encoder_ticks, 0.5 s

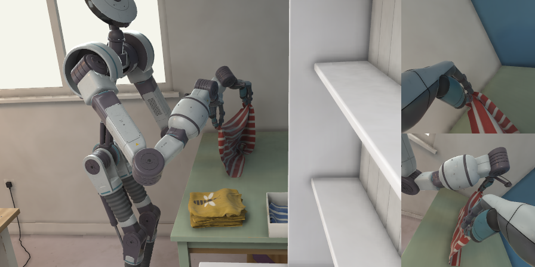R joints 52 29 -51 126 64 -76 -8, 464 95 1044, 3 12 -99, 14 98 12, 0, tips 21 52 152, 36 61 153, 6 64 153. L joints 23 12 6 126 -39 -107 41, 551 461 1042, 9 27 -96, -33 -90 -29, 0, tips 22 -51 152, 32 -68 154, 5 -64 152. Torso joints 550. Base. Camera 907 -1690 1685, -26 90 -35, 96 26 -7
2636,2372,1473,3476,2772,1181,1952,0,21,52,152,36,61,153,6,64,153,2315,2182,2113,3481,1607,830,2519,0,22,-51,152,32,-68,154,5,-64,152,550,0,0,2048

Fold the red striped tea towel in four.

2656,2353,1505,3532,2671,1138,2138,0,25,77,141,29,46,146,7,58,150,2428,2185,2079,3416,1645,856,2460,0,25,-77,141,29,-50,146,6,-59,150,550,0,0,2048
